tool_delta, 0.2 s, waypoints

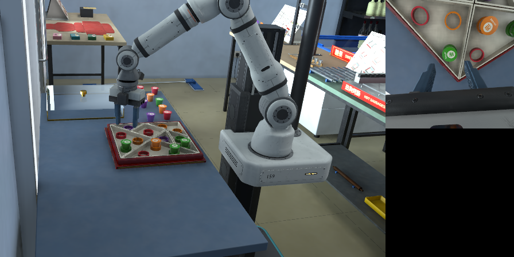R -176 573 1309, 0 100 0, 96 0 -27, 52. Base. Camera 1478, 4 40 91, 100 -9 0

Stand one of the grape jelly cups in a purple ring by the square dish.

R500500500500500500500 B496500500
